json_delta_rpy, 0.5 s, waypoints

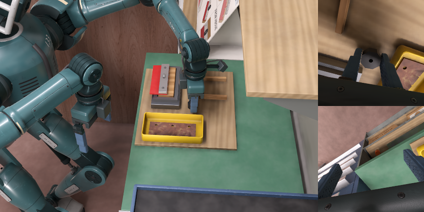R 392 -141 162, 0 0 -100, 0 100 0, 110. L 543 175 40, 0 0 -100, 45 -89 0, 33. Base. Camera 895 -820 1049, -31 65 -69, 91 41 -2

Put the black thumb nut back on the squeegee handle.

{"right": {"position": {"x": -0.3, "y": -0.1, "z": 0.1}}, "left": {"position": {"x": -30.8, "y": 15.2, "z": 63.4}, "rotation": {"roll": 0.0, "pitch": 0.1, "yaw": 19.7}, "grip": 0.00}, "base": {"forward": -0.1, "left": 0.1, "turn_left": 0.0}}
